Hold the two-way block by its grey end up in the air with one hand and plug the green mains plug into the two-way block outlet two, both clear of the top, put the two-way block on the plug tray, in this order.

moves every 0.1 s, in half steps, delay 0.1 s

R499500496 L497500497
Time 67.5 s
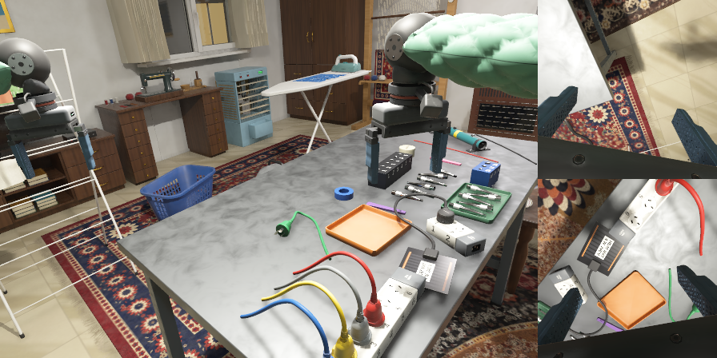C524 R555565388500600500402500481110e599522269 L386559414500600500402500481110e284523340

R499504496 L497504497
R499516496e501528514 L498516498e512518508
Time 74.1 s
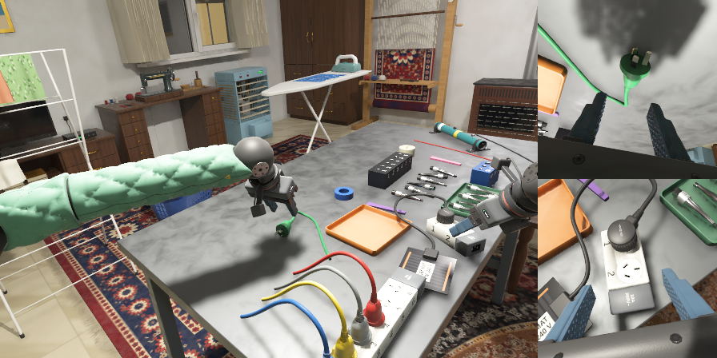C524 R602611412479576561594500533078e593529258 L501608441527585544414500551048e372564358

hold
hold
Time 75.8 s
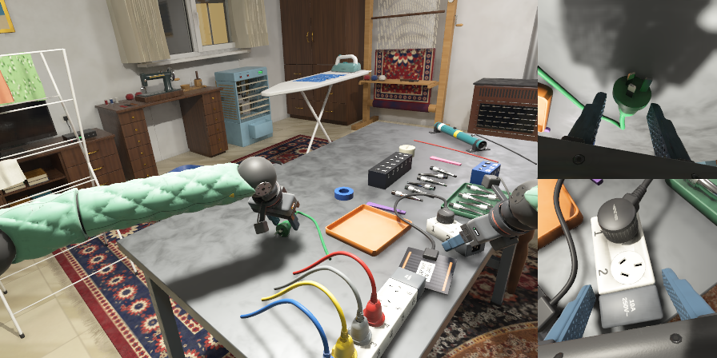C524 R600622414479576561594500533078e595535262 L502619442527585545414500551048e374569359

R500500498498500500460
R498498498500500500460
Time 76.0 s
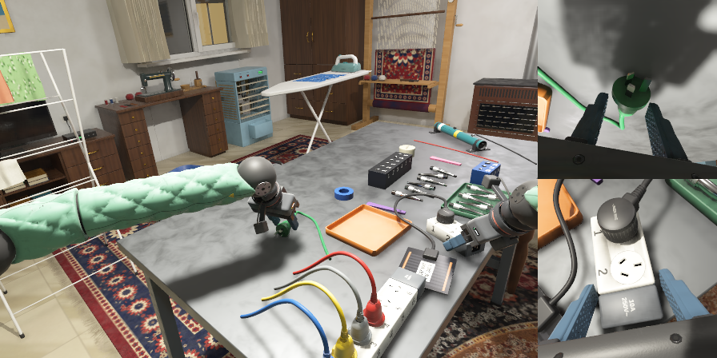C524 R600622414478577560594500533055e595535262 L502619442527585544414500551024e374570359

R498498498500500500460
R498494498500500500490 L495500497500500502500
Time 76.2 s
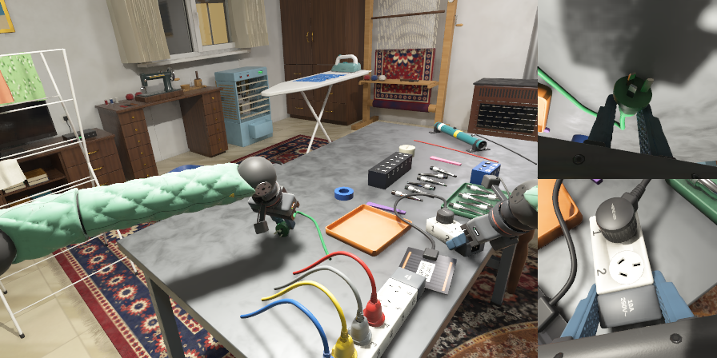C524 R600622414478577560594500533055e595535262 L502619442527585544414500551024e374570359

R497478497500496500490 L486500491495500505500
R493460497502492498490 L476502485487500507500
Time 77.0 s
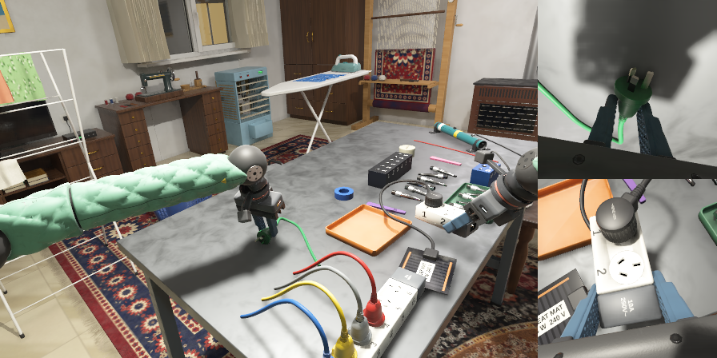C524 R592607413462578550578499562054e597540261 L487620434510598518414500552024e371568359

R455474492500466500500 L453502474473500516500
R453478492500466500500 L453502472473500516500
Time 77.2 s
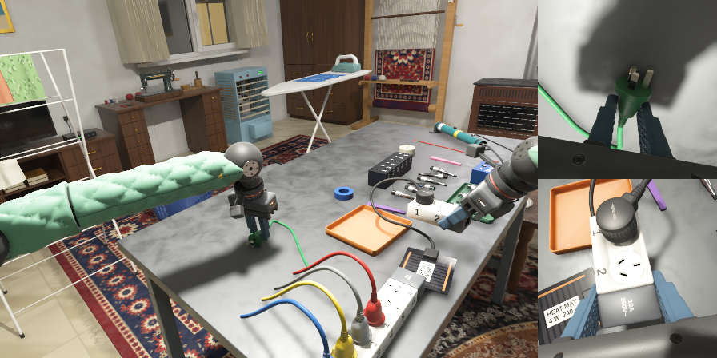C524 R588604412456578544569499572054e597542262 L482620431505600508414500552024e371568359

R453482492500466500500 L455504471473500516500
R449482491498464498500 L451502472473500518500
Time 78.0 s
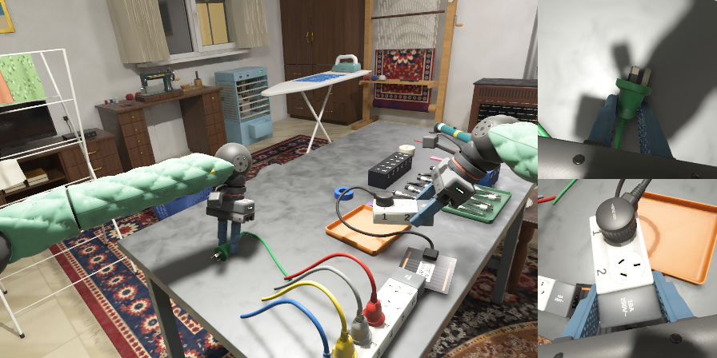C524 R567599409442580515525500597054e600557273 L462621420481593469414500552024e370570359

R478494493500486500500e503542530 L480500486489500507500e525496494
Re501532522 L492500494497500503500e526504496
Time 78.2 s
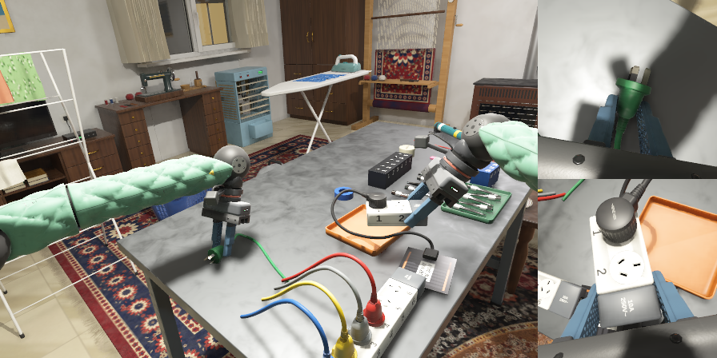C524 R564599408442580512519500598054e600558274 L460622418479591465414500552024e370569359

L497500497e528504496
R497498497500500502500 L497500497500500500490
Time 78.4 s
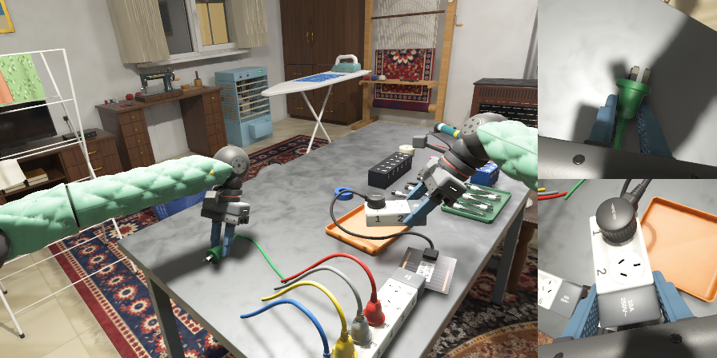C524 R564599408441580512519500598054e600559274 L460622418479591464414500552024e371569359

L497500497500500500490
L498500498500500500490
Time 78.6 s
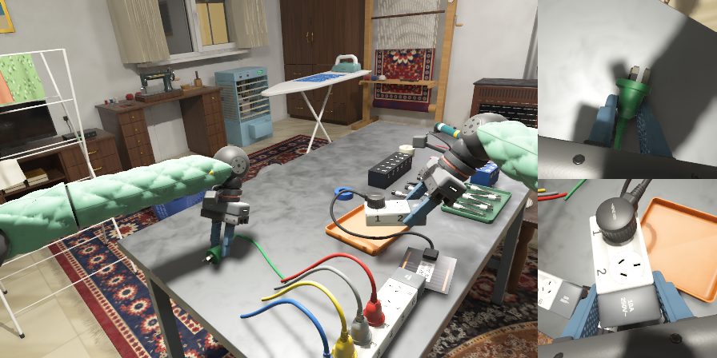C524 R564599408441580512519500598054e600559275 L459622418479591464414500551024e370569359

L500500498
R497498495
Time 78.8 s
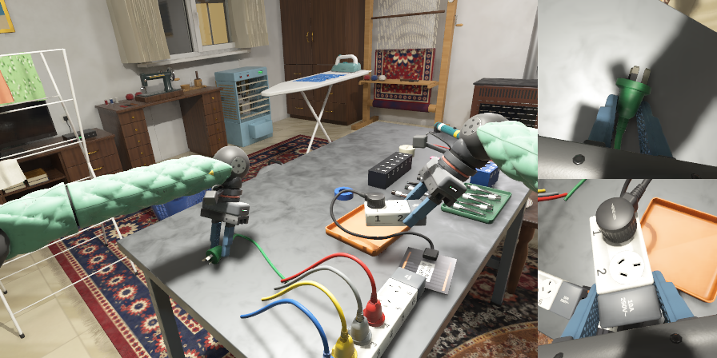C524 R564599408441580512519500598054e600559275 L459622418479591464414500551024e371569359

hold
hold
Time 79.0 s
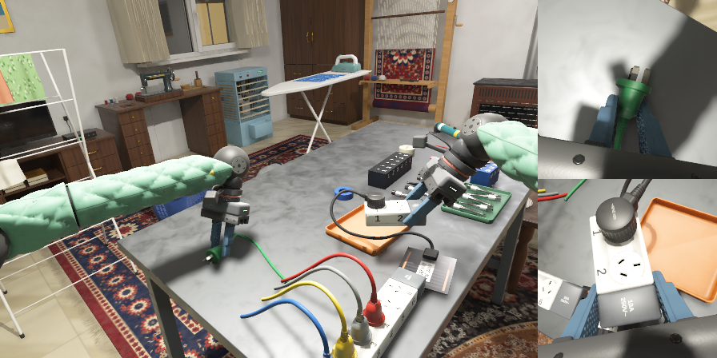C524 R564599408441580512519500598054e600559275 L460622418479591464414500551023e371569359

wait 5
R499498494
L499502496
R497498495
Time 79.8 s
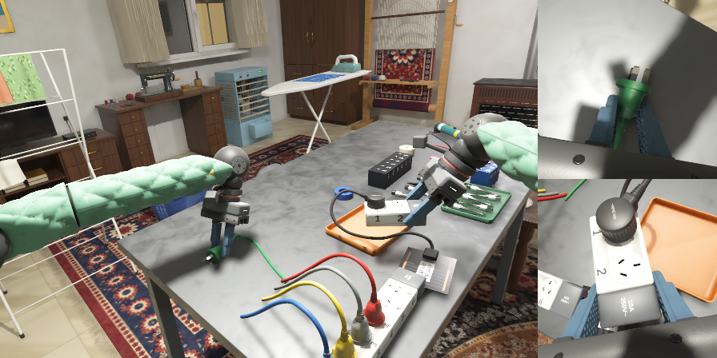C524 R565599408441580512519500598054e600558274 L460622418479591464414500551023e371569359

hold
hold
R495498495500496502500 L508476498505502495500
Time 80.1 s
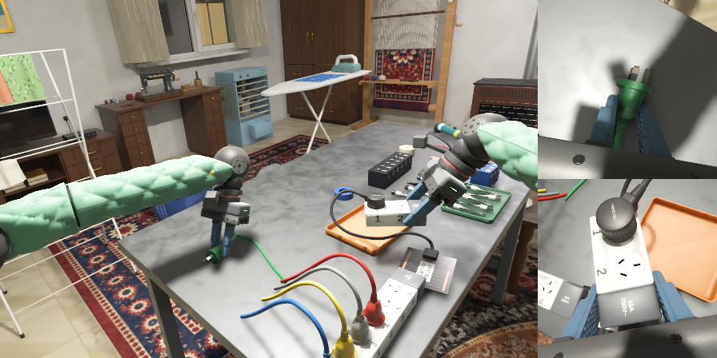C524 R564599408441580512519500598054e600558274 L460622418478591464414500552023e371569359

R490498494500494500500 L518450500510504490500
R488496492500494500500 L527438500514506480500
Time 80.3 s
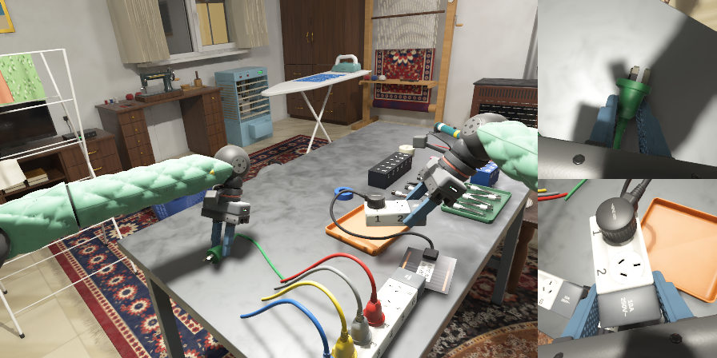C524 R564599408441580511518500598054e600559275 L460620418480592465415501552023e371568359

R486496493502492500500 L532442497517508474500
R486498493502492500500 L534442498520508471500
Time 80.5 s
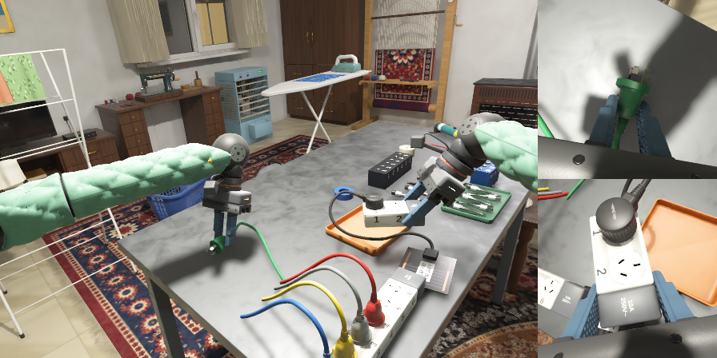C524 R563598408441580509516500599054e600560276 L465611419487595472416505555023e367562359

R486498493500492500500 L538446497520510471500
R484496493500492500500 L542446495520510471500
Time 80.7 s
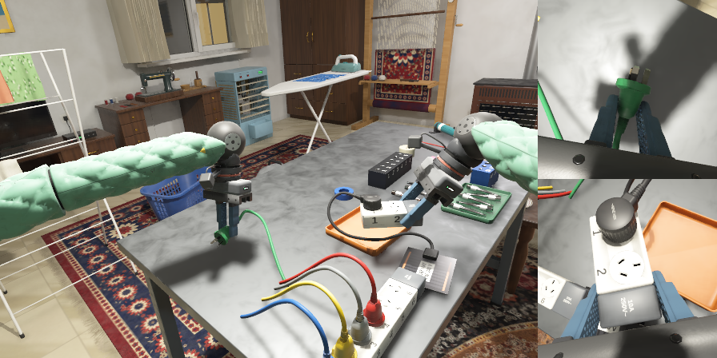C524 R562598407441580508513499599054e600562276 L469605419497598481419509558023e364559359

R484498491500490500500 L546446494522510470500
R481498490500490502500 L547448491522510470500
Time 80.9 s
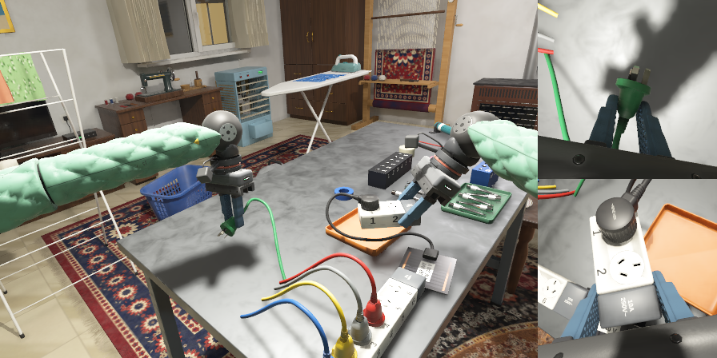C524 R560598407441581506509500600054e600564278 L474599419507599488423512562023e361557359

R481498490500490500500e500544527 L547452489520508471500
R481498490500490500500e499540525 L551452488520508469500
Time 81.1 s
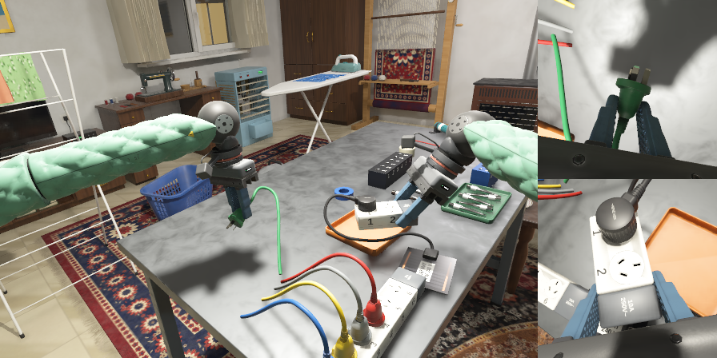C524 R558598407441581504506500600054e600566279 L479594418517599496427515566023e359556358

R483498489500488500500e499538523 L552454486520510469500
R487498487500490500500e499530521 L554456486520510471500
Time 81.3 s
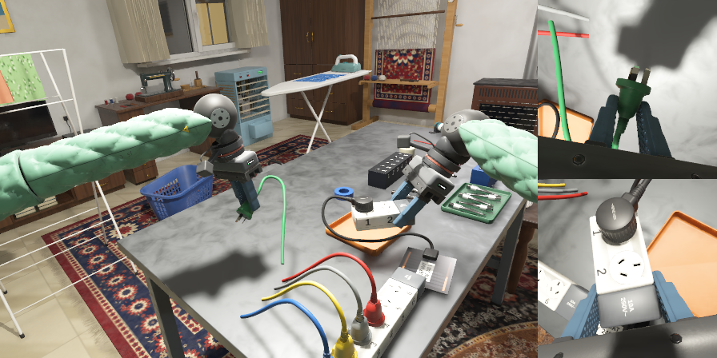C524 R557598407441581501502500600054e600569281 L485588417528596503431518570023e357556359

R485500487500490502500e498520517 L556458485522510470500
R483496489502490502500 L558460483520510471500
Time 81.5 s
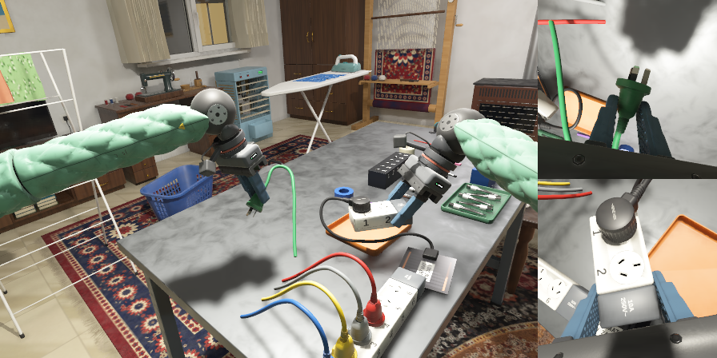C524 R555598407442581499498500600054e600573283 L492584416538592509436519574023e356556359

R482498492502490500500 L560462482520510469500
R482496492500490500500 L560464482520510471500
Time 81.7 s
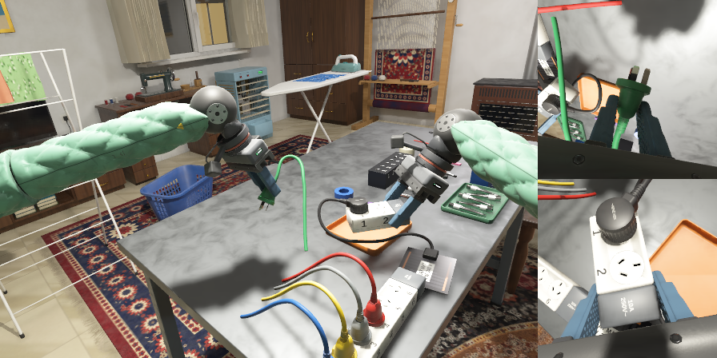C524 R554598407442581497494499600054e599570283 L499579414548586515441520578023e356558359

R482496492500490500500 L560466482522510470500
R484498491500492502500 L565470481522510468500
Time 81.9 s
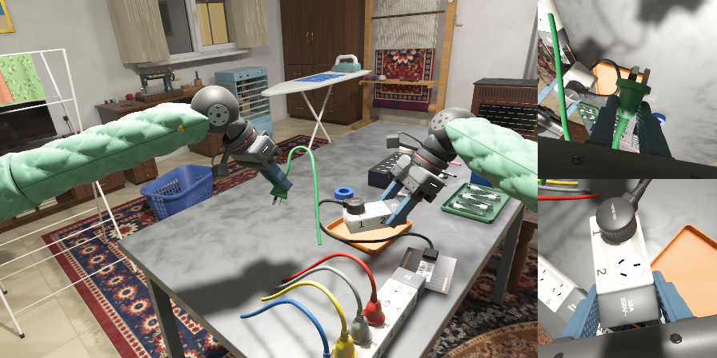C524 R552597406442582495490499600054e599565284 L505575413558579519446520582023e357559359

R486498493500492502500 L565474481520510471500
R488498492500492500500 L567478481520510471500
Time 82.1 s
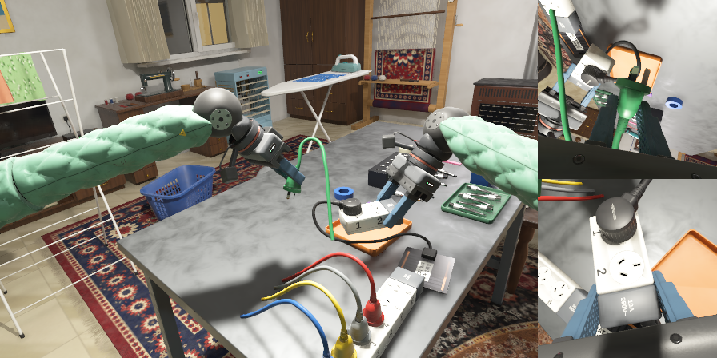C524 R550597406442581493488499599054e598563284 L513572411567570523451519585023e358562360

R486496493500492500500 L567482479522508468500
R486496493500492502500 L565490481522508468500
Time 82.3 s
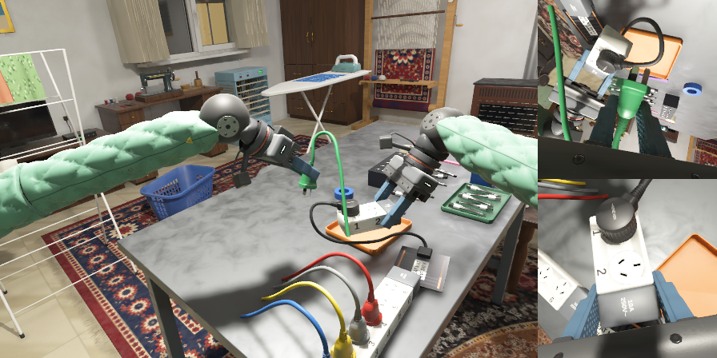C524 R549597406443582492484499599054e598561285 L521570409575561525457517588023e361566360

R490498494500494500500 L564494483520510471500
R490498494500494500500 L564506485520510471500
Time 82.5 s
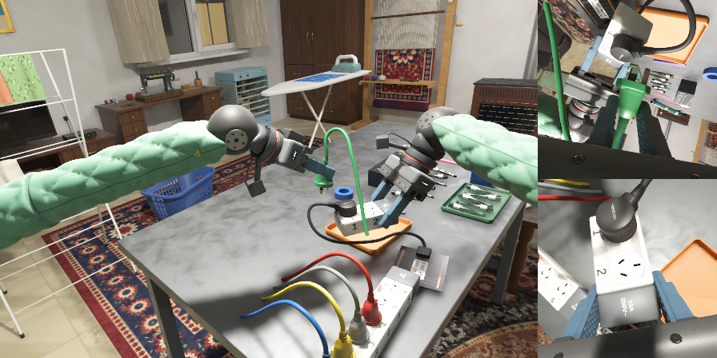C524 R548597406443582490482499598054e597559286 L528569408582550527461514591023e364570360

R490498494500494500500 L563514488520508473500
R492498494500496500500 L552528494512504483500
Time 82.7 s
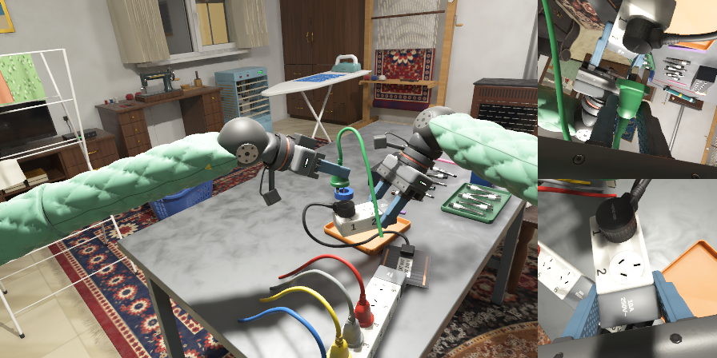C524 R547597406444582489479499598054e597557286 L535570407588539528466511593023e368576360

R492496494500496502500 L540536497
L522526497
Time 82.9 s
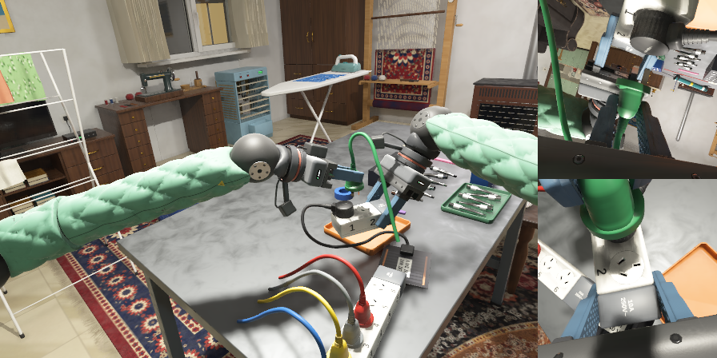C524 R546597406444582488478499598054e596557287 L541573407590534528468509594023e372580360

hold
R499498496500500500500
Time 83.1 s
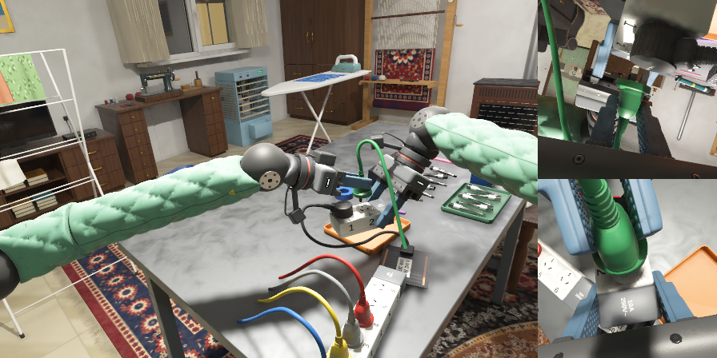C524 R546597406444582488477499597054e596557287 L543576407590533528468509594023e373580360

hold
hold
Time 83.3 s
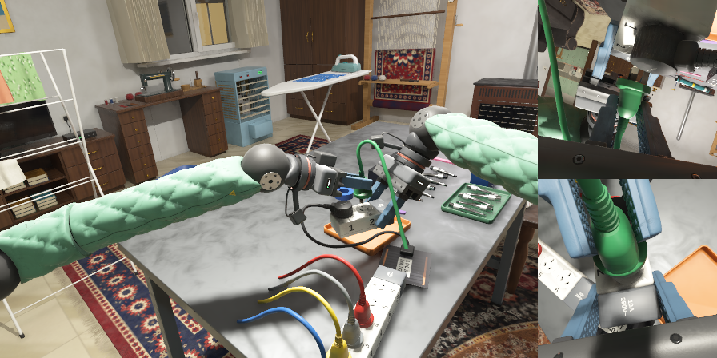C524 R546597406444582488477499597054e596556287 L543575407590533528468509594023e372580360

R499498494
hold
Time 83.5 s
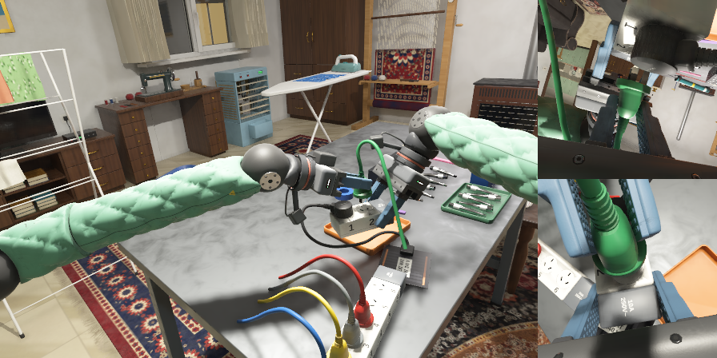C524 R546597406444582488477499597054e596557287 L543575407590534528468509594023e373580360

L499500496
L499508496502502500500
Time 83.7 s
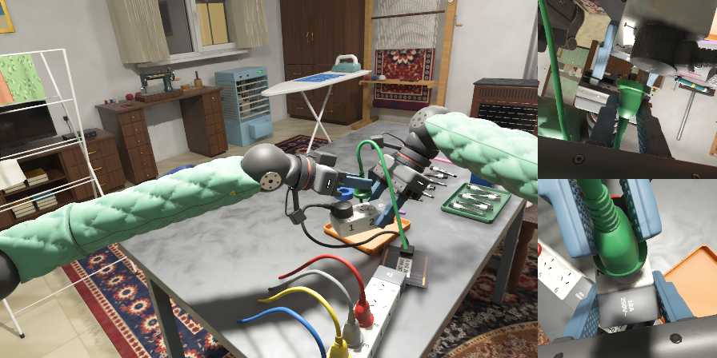C524 R546597405444582488477499597054e596557287 L543575407590534528468509594023e373580360

L499516496
L499518496e510500498
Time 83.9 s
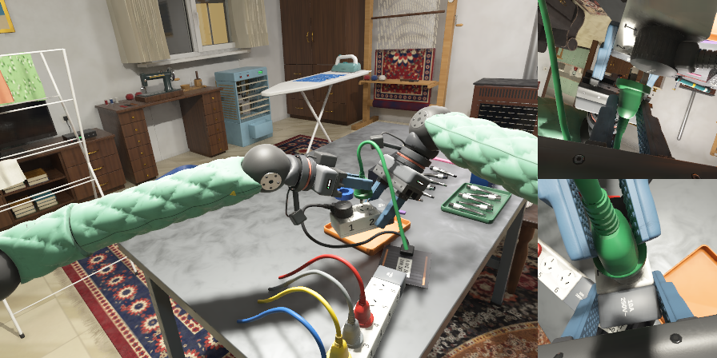C524 R546597405444582488477499597054e596556287 L543577407590533527468508594023e373581360

L499518496e510488498
L499518496e510488498
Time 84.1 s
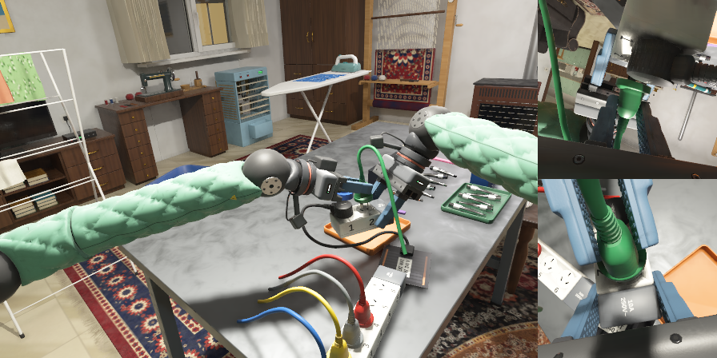C524 R546596406444582488477499597054e596556287 L543579407590533527468508595023e372579360

L500526498e512500497
L502532498
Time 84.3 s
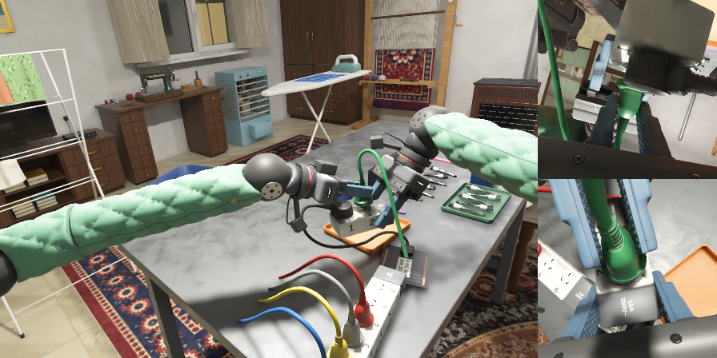C524 R546597406444582488477499597054e596556287 L543581407590533527469508595023e372578360

L502542498500500500500
L504544499502500498500
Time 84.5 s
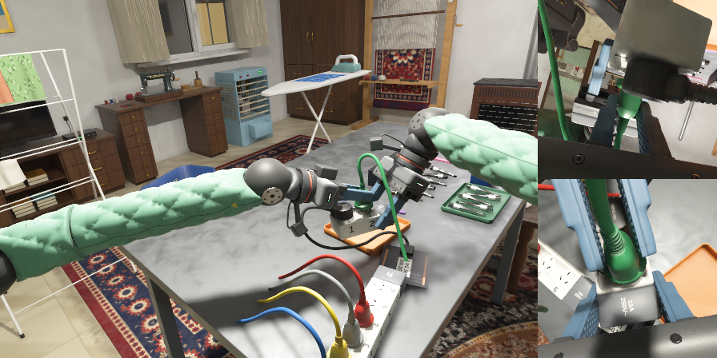C524 R546598406445583488477500597054e596556287 L544584407591532527469508595023e371580360

L504550499
L504546499
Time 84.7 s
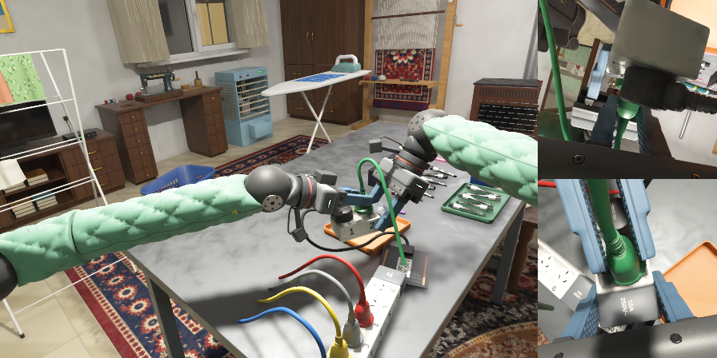C524 R546600406446583488478500597055e596556287 L544586407592530527469509595023e371583360

L506532499
L503510497
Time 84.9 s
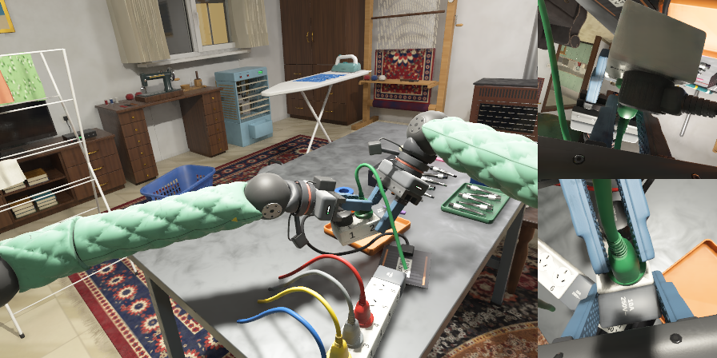C524 R546600406446583487478500597054e596556287 L543588407592529527470509595023e370584360

L503492497498498509500
L502484498
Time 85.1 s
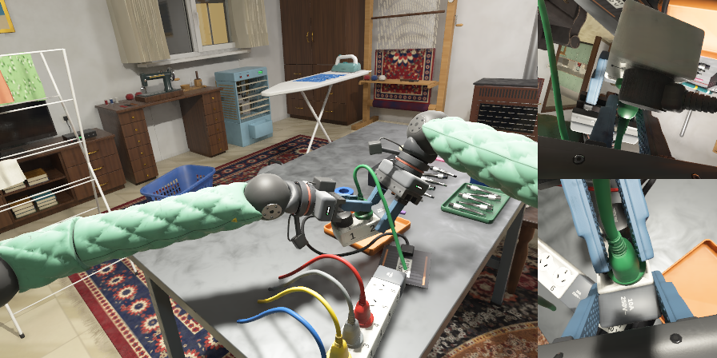C524 R546599406445583487478500597054e596556287 L543587407591530527469508595023e371582360

L502482498
hold
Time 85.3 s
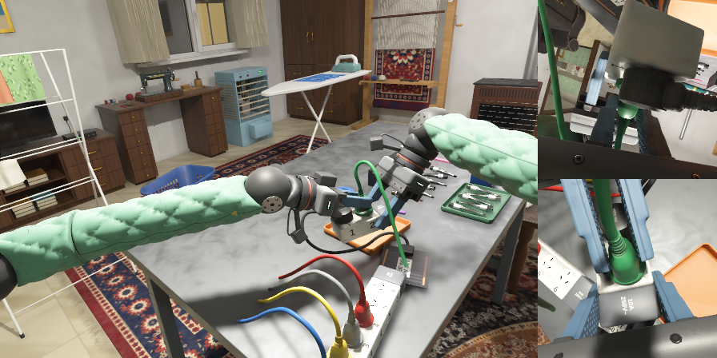C524 R546597405444582487477500597054e596556287 L543585406591532527469508595023e371580360

L500498498
R497502495 L500502498
